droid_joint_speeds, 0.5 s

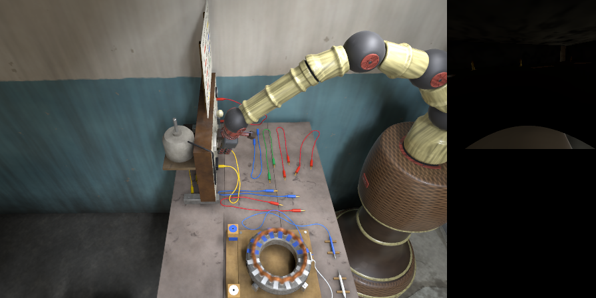R joints -3 41 20 66 -35 47 24, 803 -75 82, 19 -41 -89, 0 -91 42, 23. Torso joints 231. Base. Camera 764 782 984, 3 -68 -73, -100 -1 -3

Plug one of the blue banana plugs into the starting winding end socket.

[0.02, -0.17, 0.03, 0.14, 0.12, 0.10, 0.24, 0.83, 0.000, 0.000, 0.000, 0.000]
